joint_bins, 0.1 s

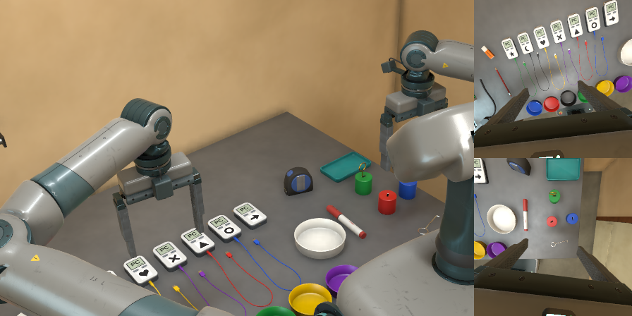R joints 93 57 -85 98 -87 98 -139, 608 -391 190, 0 0 -100, 0 -100 0, 128. L joints 100 41 -88 105 99 -96 64, 589 212 225, 0 0 -100, 0 -100 0, 128. Torso joints 671. Camera -369 465 1043, 76 -33 -55, -44 -90 -7

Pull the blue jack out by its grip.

128 128 128 128 128 128 128 241 128 128 128 128 128 128 128 255 128
